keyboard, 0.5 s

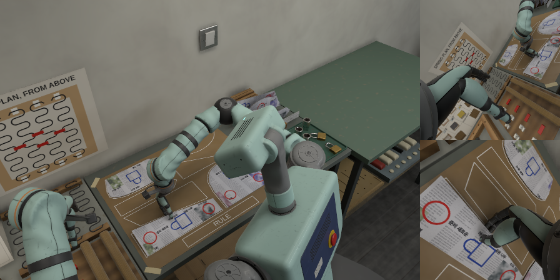R -169 978 749, 34 82 -46, -45 57 69, 15, tips 12 25 105, 18 53 105, 3 53 105. L -328 659 478, 0 100 0, 30 0 -95, 81, tips 13 10 103, 18 -89 104, 3 -90 105. Base. Camera 1800, -2 65 76, 100 3 0

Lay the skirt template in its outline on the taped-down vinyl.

R> d11 r57 w55 i5 j4 z2 index 0 1 0 middle 0 1 0
